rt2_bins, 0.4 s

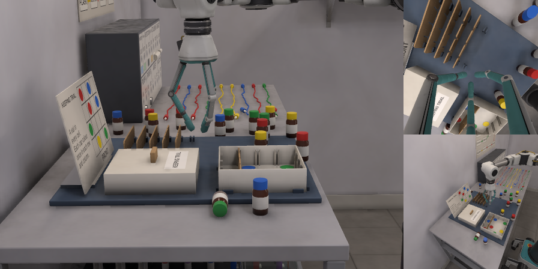R 548 38 83, 0 0 -100, -100 -6 0, 22, tips 0 -18 199, 15 9 199, -15 9 199. Base. Camera 412 1347 403, 10 -96 -25, -100 -9 -2

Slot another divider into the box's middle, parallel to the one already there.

0 157 87 127 128 128 129 223 128 128 128 128 128 128 128 128 128 128 128 128
